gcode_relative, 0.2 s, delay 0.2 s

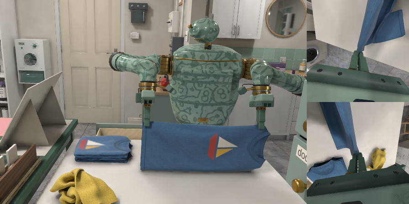R 626 -268 1003, 31 3 -95, 94 14 31, 4. L 579 166 1002, 30 3 -95, -95 -11 -30, 4. Base. Camera 1565 -180 1346, -96 -7 -26, -8 100 3

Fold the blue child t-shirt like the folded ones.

T1 G91 G1 X8.3 Y1.4 Z-7.6 A0.0 B0.2 C0.0 S0.0
T2 G91 G1 X8.3 Y1.2 Z-7.9 A0.0 B0.3 C0.0 S0.0
